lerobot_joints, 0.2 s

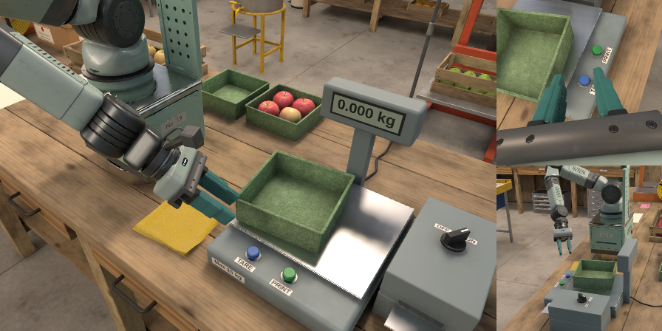R joints -7 61 56 130 -22 -4 120, 132 401 115, -38 65 -66, 87 50 0, 37. Camera 478 713 572, -62 -48 -62, -61 80 -1
{"j1.pos": -6.6, "j2.pos": 60.8, "j3.pos": 56.4, "j4.pos": 129.7, "j5.pos": -21.5, "j6.pos": -4.4, "j7.pos": 120.3, "grip.pos": 40}

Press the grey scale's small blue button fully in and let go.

{"j1.pos": -0.7, "j2.pos": 57.6, "j3.pos": 61.4, "j4.pos": 131.6, "j5.pos": -20.4, "j6.pos": -0.2, "j7.pos": 120.5, "grip.pos": 75}
